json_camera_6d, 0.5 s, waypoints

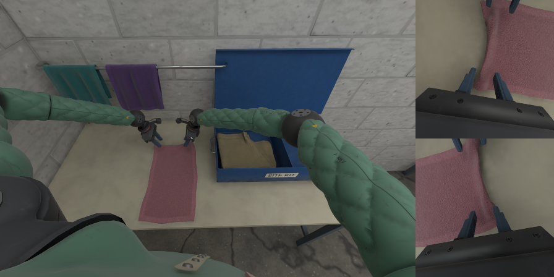R -130 19 1037, -38 61 69, -3 -76 65, 38. L -284 21 1036, 38 59 71, 3 76 -65, 40. Base. Head 20 49. Camera 859, 0 -65 -76
{"right": {"position": [-0.130, 0.019, 1.037], "rotation": [-0.922, -0.228, -0.312, -0.033, -0.757, 0.653], "gripper": 0.038}, "left": {"position": [-0.284, 0.021, 1.036], "rotation": [0.923, -0.270, -0.276, 0.028, 0.761, -0.649], "gripper": 0.040}, "base": [0.000, 0.000, 0.000], "head": [0.351, 0.851]}

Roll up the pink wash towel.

{"right": {"position": [-0.124, 0.075, 0.918], "rotation": [-0.869, -0.320, -0.377, -0.009, -0.752, 0.659], "gripper": 0.038}, "left": {"position": [-0.284, 0.078, 0.938], "rotation": [0.824, -0.403, -0.398, 0.052, 0.754, -0.655], "gripper": 0.040}, "base": [0.000, 0.000, 0.000], "head": [0.350, 0.851]}
